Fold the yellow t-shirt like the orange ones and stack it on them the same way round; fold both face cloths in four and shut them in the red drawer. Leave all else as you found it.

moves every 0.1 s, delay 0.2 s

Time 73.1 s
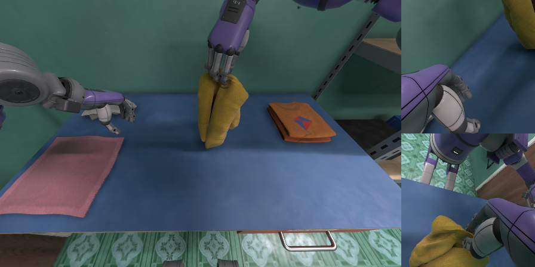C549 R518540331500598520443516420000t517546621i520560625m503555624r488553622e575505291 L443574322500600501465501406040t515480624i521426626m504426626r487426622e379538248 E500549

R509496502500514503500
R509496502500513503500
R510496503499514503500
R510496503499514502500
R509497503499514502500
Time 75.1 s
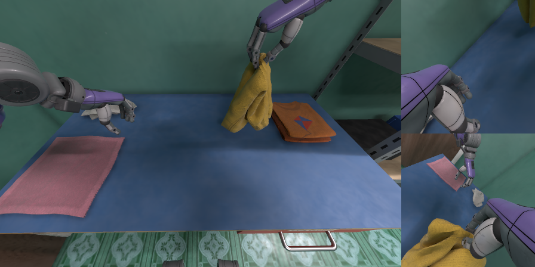C549 R542535338500599517400499509000t517546621i520560625m503555624r488553622e605507272 L443574322500600501465501406040t515480624i521426626m504426626r487426622e379538248 E500549

R515499505500514502500
R514500506500514502500t504530482m502490496
R515500506500514503500r500499500
R515499506500514503500
R516499506500514502500m501490495
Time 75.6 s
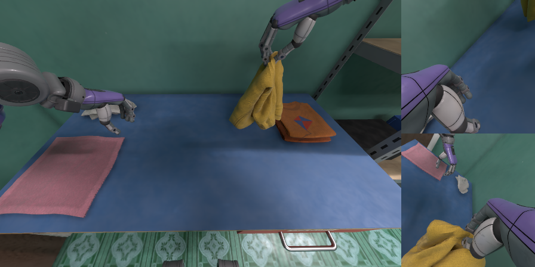C549 R550535341499598518407493536000t517546621i520560626m504555624r488552622e610509266 L443574322500600501465501406040t515480624i521426626m504426626r487426622e380538248 E500549

R515499506500514502500t503531481
R515500507500513502500
R516500508501513502500
R517500508501514503500
R517500508501514503500i499472487e506507494
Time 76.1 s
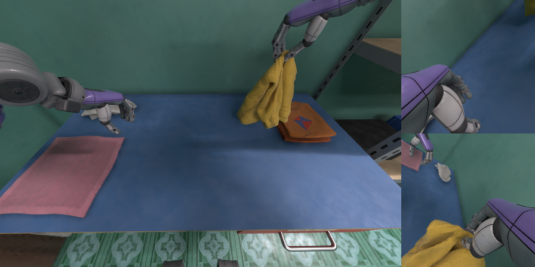C549 R558535344500598518418490556000t517546621i520560626m505555624r488552622e613510262 L443574322500600501465501406040t515480624i521426626m504426626r487426622e379538248 E500549

R518500509501514503500
R518500510502514503500
R518500511502514503500t503531481
R518500511501513502500
R519499512501513502500
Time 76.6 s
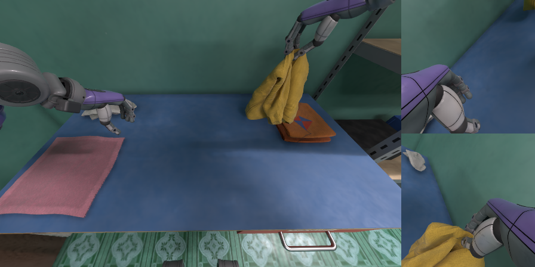C549 R567535350499598520436484575000t518546621i521560626m505555624r488552622e615513259 L443574322500600501465501406040t515480624i521426626m504426626r487426622e379538248 E500549

R520499513502514503500r500499500
R521500513502514503500
R520501514502514503500
R520500514501514503500
R520500515501514503500
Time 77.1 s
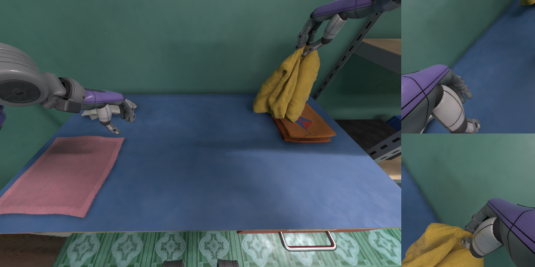C549 R578535356499597523458479588000t518546621i521560626m505555624r488551622e616513258 L443574322500600501465501406040t515480624i521426626m504426626r487426622e379538248 E500549

R521500515502513502500
R521500515503512502500e498496502
R521500516503510502500
R522499517503509502500
R522500518503508502500
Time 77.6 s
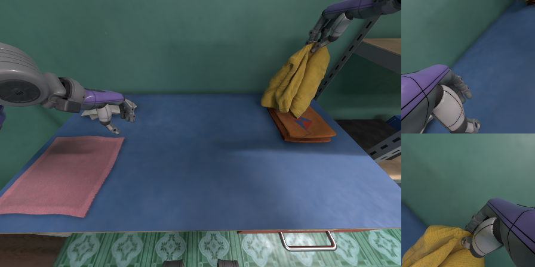C549 R589535365500597526480474594000t518546621i521560626m505555624r488551622e615512260 L443574322500600501465500406040t515480624i521426626m504426626r487426622e379538248 E500549

R521500517503508502500
R518500516503507502500
R513500512502505501500
R509500508502504501500
R505500504
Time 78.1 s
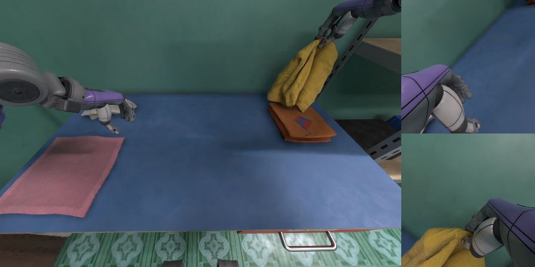C549 R599535373500595530493470595000t518546621i521560626m505555624r488551622e613513264 L443574322500600501465501406040t515480624i521426626m504426626r487426622e379538248 E500549

hold
hold
hold
hold
E486495
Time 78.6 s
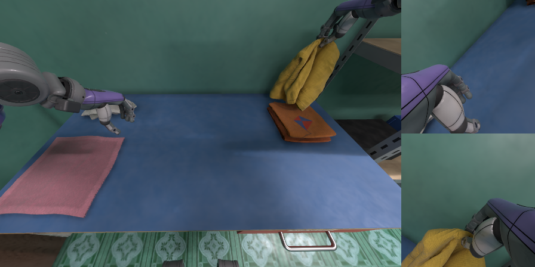C549 R600535374500595531495469595000t518546621i521560626m505555624r488551622e612513264 L443574322500600501465501406040t515480624i521426626m504426626r487426622e379538248 E500549

E459484
E425471
E399461
E390458
E403463
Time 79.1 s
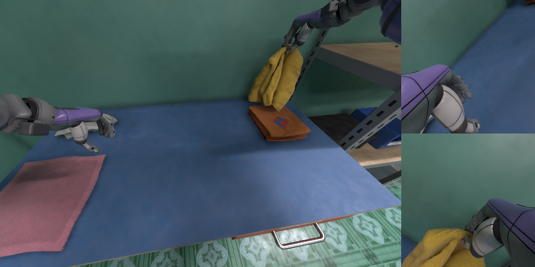C544 R562537393492595531472469591000t518546621i521560626m505555624r488551622e601515289 L422576304500600501489500401040t515480624i521426626m504426626r487426622e379540217 E486543

E435475
hold
hold
hold
hold
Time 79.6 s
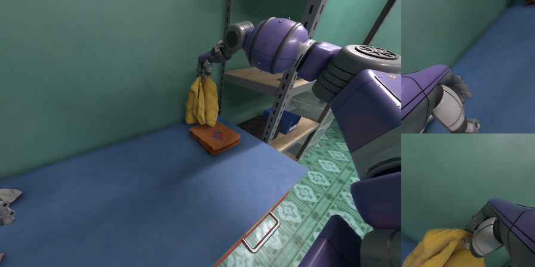C536 R502540403483595526442469576000t518546621i521560626m505555624r488551622e574518319 L401579271500600500524501403040t515480624i521426626m504426626r487426622e390543175 E466536

hold
hold
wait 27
R498500503
R496500507
R493501510500499500500
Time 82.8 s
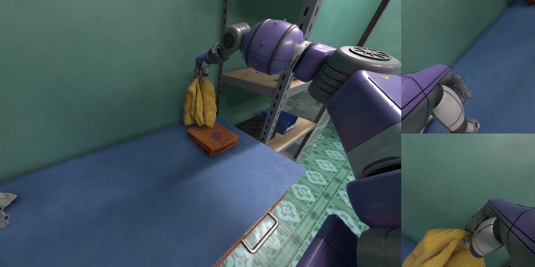C536 R501540404482595526442469575000t518546621i521560626m505555624r488551622e573518319 L401579271500600500524501403040t515480624i521426626m504426626r487426622e390543175 E466535

R492501513501498500500
R491503514502498500500
R491505514502498500500
R492510513502498500500
R493514511
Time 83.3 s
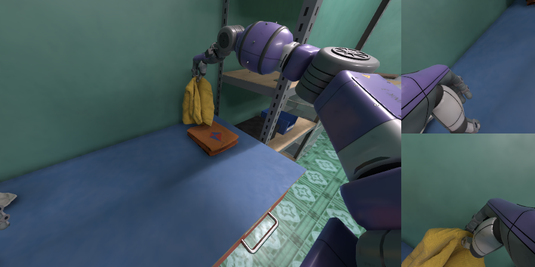C536 R497541409482595527440468573000t518546621i521560626m505555624r488551622e565519322 L401579271500600500524500403040t515480624i521426626m504426626r487426622e390543175 E466535

R497518504502499501500
R503517496e514505497
R508515491502500501500
R509513487502500502500
R510512485
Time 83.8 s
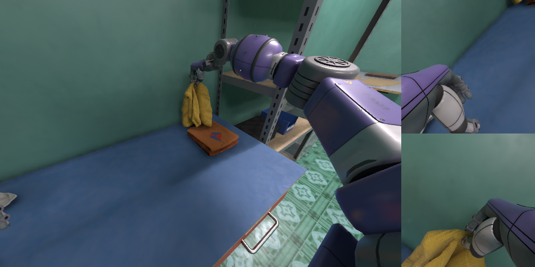C536 R497549411480593530439465571000t518546621i521560626m505555624r488551622e567522322 L401579271500600500524501403040t515480624i521426626m504426626r487426622e390543175 E466535

R512511485501500501500
R512509485502500501500
R512510485502500502500
R511510485502500502500
R511511486
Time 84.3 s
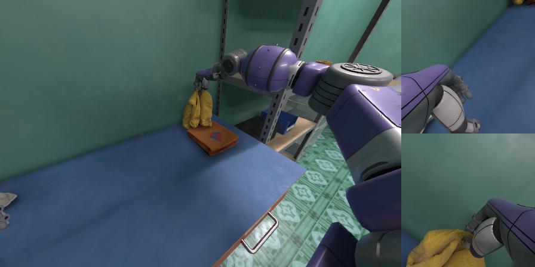C536 R502555403478592533440460569000t518546621i521560626m505555624r488551622e580526317 L401579271500600500524501403040t515480624i521426626m504426626r487426622e390543175 E466535

R510512486501500501500
R510513486502500502500
R510513487502500502500
R510513487502499501500
R510513487502499501500
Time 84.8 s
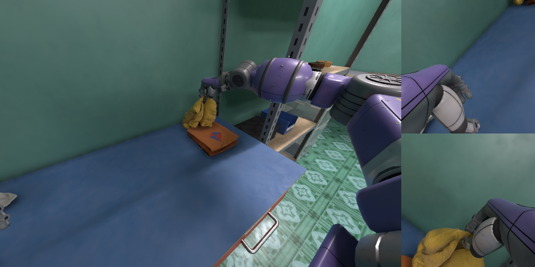C536 R507561397475590536441456568000t518546621i521560626m505555624r488551622e590530312 L401579271500600500524500403040t515480624i521426626m504426626r487426622e390543175 E466535

R510513486502500501500
R510513486501500502500
R510513487502500502500
R510513487
R510513486502500501500
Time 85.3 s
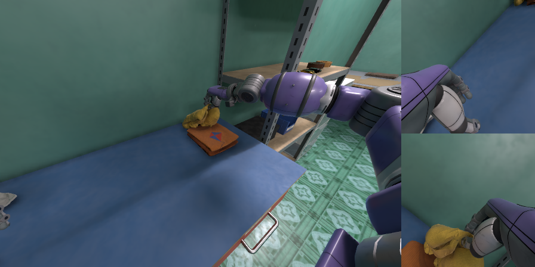C536 R512568390473588539442453566000t518546621i521560626m505555624r488551622e598534306 L401579271500600500524501403040t515480624i521426626m504426626r487426622e390543175 E466535

R510513487502500502500
R511513486502500502500
R511513486502500502500
R510513486502500501500
R510513487502500501500
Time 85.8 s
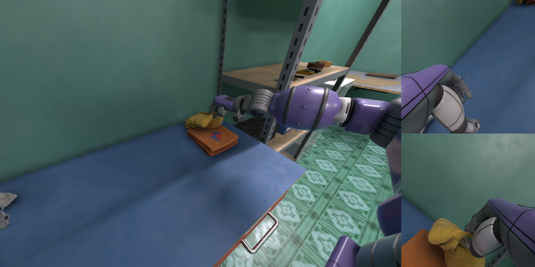C536 R519575382470585543444448564000t518546621i521560626m505555624r488551622e604536299 L401579271500600500524501403040t515480624i521426626m504426626r487426622e390543175 E466535

R510513487502500502500
R509511488502500502500
R508510489502500501500
R506508492
R504506494501500501500
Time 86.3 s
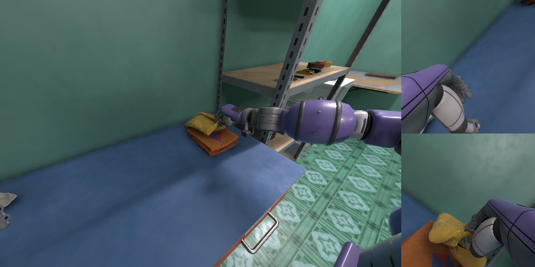C536 R523581375468582547445444562000t518546621i521560626m505555624r488551622e609537293 L401579271500600500524501403040t515480624i521426626m504426626r487426622e390543175 E466535

hold
hold
R500500500
hold
hold
hold
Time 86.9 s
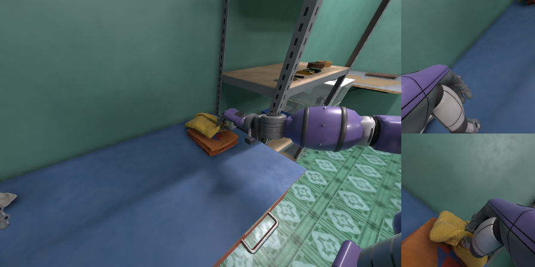C536 R524582374467582548446443561000t518546621i521560626m505555624r488551622e610537292 L401579271500600500524501403040t515480624i521426626m504426626r487426622e390543175 E466535

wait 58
R501501499
R502503497501500500500
R504505495
R505506493501500501500
R507507492502500501500e505507490
R507508491502500502500e506509488
R507509491502500502500
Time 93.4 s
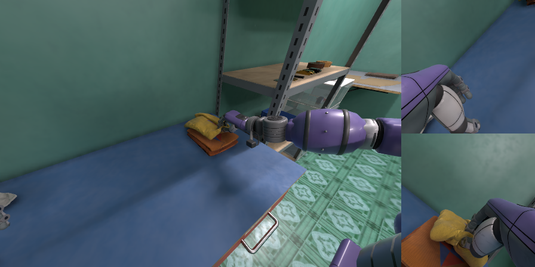C536 R526585371467581549446441560000t518546621i521560626m505555624r488551622e612539289 L401579271500600500524501403040t515480624i521426626m504426626r487426622e390543175 E466535

R507509490
R508509490502500501500
R507508491
R506507491501500501500
R505507492501500501500e504504491
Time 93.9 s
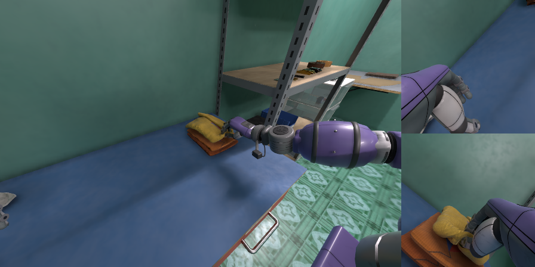C536 R530589366465578552448438558000t518546621i521560626m505555624r488551622e615543283 L401578271500600500524501403040t515480624i521426626m504426626r487426622e390543175 E466535

R505505494501500501500e503502493
R503504496
hold
hold
R501500500
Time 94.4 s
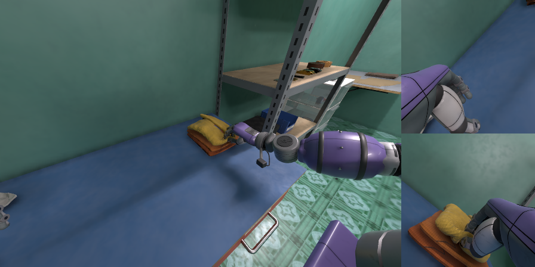C536 R532592363464577553448436557000t518546621i521560626m505555624r488551622e616545280 L401578271500600500524500403040t515480624i521426626m504426626r487426622e390543175 E466535

hold
hold
Rt502524487i499477490m500492496r500502500
Rt499506497i499489496m499499499r500506500
Rt498490502i502499499m499505500r500509500
Rt498486503i503501500m499506501r500509500
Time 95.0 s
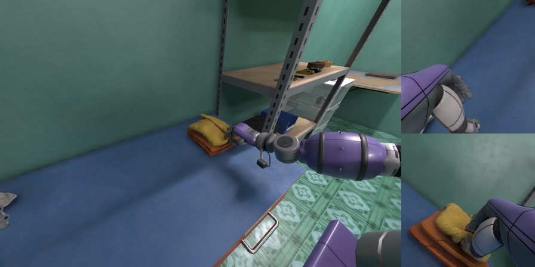C536 R532592363464577553448436557000t517546621i517560626m505555624r488553622e616545279 L401578271500600500524500403040t515480624i521426626m504426626r487426622e390543175 E466535

Rt497486503i502502500m500506501
Rt499492502m500503501r500502500
Rt500495500i501504500m500504500r500504500
R500499499t501500500i500501500m500501500r500501500
R501498499t500495500i500506500m500506500r500506500
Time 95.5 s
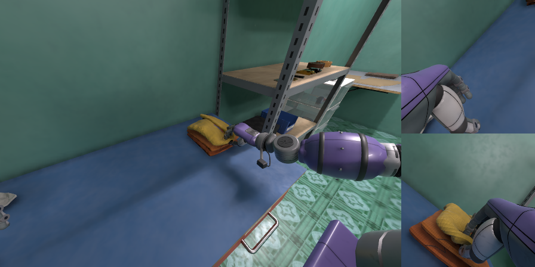C536 R532592363464577553448436557016t515531625i521561625m504562625r488562622e616545279 L401578271500600500524501403040t515480624i521426626m504426626r487426622e390543175 E466535

R502497498t500499500i500502500m500501500r500502500
R502497496t500494500i500507500m500506500r500507500
R504496494t500499500i500501500m500501500r500501500
R507494491t500494500i500506500m500506500r500506500
R509492489t500499500i500501500m500501500r500501500
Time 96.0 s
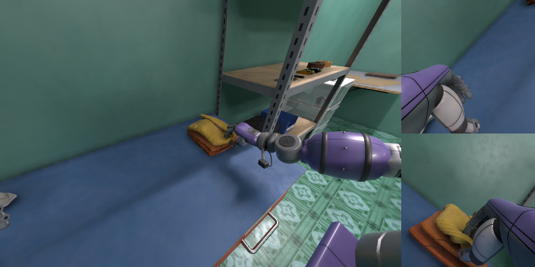C536 R533590362464577553448436557027t515526624i521568625m504568625r488569622e617544277 L401578271500600500524500403040t515480624i521426626m504426626r487426622e390543175 E466535

R511489487t500494500i500506500m500506500r500506500
R513488486499500499500t500499500i499500500m500501500r500501500
R513488487498500499500t500494500i500505500m500505500r500505500
R510490490498500499500
R507494495499500499500
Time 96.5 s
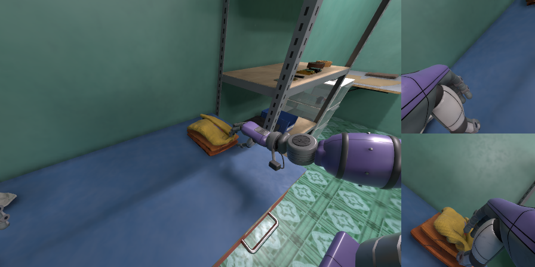C536 R539585355465578552448438558037t515521624i521573626m504573625r488574622e621540268 L401578271500600500524501403040t515480624i521426626m504426626r487426622e390543175 E466535

Ri500501500
hold
hold
R501499502499500499500
R501498504497500498500t500501500
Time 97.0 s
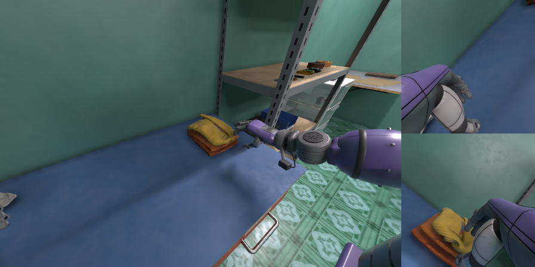C536 R541583353465579551447439559044t515517624i521576626m504576625r488577622e622537265 L401578271500600500524500403040t515480624i521426626m504426626r487426622e390543175 E466535

R502498507496499497500
R502498510495499496500i500499500m500499500r500499500
R502497512494499495500
R502496513493498494500t500502500
R503496514493498494500t500501500
